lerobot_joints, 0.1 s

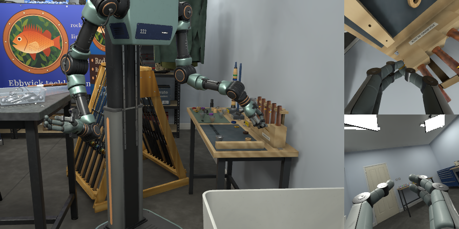R joints -41 7 69 67 103 81, 79 -489 225, 29 -84 45, -86 -44 -27, 31, tips 0 -25 145, 12 23 147, -12 23 147. L joints -2 6 88 -29 -59 -74, 505 387 121, 45 49 -75, -20 87 44, 0, tips 0 3 143, 12 -3 145, -12 -4 145. Torso joints 905. Base. Camera 1120 -992 496, -65 73 -22, 74 67 1
{"right_j1.pos": -40.6, "right_j2.pos": 6.7, "right_j3.pos": 69.4, "right_j4.pos": 67.4, "right_j5.pos": 102.9, "right_j6.pos": 80.9, "right_grip.pos": 24, "right_thumb_x.pos": 0.0, "right_thumb_y.pos": -24.6, "right_thumb_z.pos": 145.0, "right_index_x.pos": 11.5, "right_index_y.pos": 23.3, "right_index_z.pos": 146.7, "right_middle_x.pos": -11.5, "right_middle_y.pos": 23.2, "right_middle_z.pos": 146.9, "left_j1.pos": -2.3, "left_j2.pos": 5.6, "left_j3.pos": 87.8, "left_j4.pos": -28.8, "left_j5.pos": -59.3, "left_j6.pos": -74.1, "left_grip.pos": 0, "left_thumb_x.pos": 0.0, "left_thumb_y.pos": 3.1, "left_thumb_z.pos": 143.3, "left_index_x.pos": 11.5, "left_index_y.pos": -3.1, "left_index_z.pos": 144.8, "left_middle_x.pos": -11.5, "left_middle_y.pos": -4.0, "left_middle_z.pos": 145.2, "t1.pos": 904.7, "forward.pos": 0.0, "left.pos": 0.0, "turn_left.pos": 0.0}

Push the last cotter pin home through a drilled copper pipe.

{"right_j1.pos": -40.7, "right_j2.pos": 6.7, "right_j3.pos": 69.4, "right_j4.pos": 67.4, "right_j5.pos": 102.9, "right_j6.pos": 80.9, "right_grip.pos": 25, "right_thumb_x.pos": 0.0, "right_thumb_y.pos": -24.6, "right_thumb_z.pos": 145.0, "right_index_x.pos": 11.5, "right_index_y.pos": 23.6, "right_index_z.pos": 146.6, "right_middle_x.pos": -11.5, "right_middle_y.pos": 23.1, "right_middle_z.pos": 147.0, "left_j1.pos": -5.5, "left_j2.pos": 2.3, "left_j3.pos": 87.3, "left_j4.pos": -44.2, "left_j5.pos": -52.2, "left_j6.pos": -66.9, "left_grip.pos": 0, "left_thumb_x.pos": 0.0, "left_thumb_y.pos": -3.3, "left_thumb_z.pos": 140.1, "left_index_x.pos": 11.5, "left_index_y.pos": 1.4, "left_index_z.pos": 142.8, "left_middle_x.pos": -11.5, "left_middle_y.pos": 1.1, "left_middle_z.pos": 143.1, "t1.pos": 904.7, "forward.pos": 0.0, "left.pos": -0.1, "turn_left.pos": 0.0}
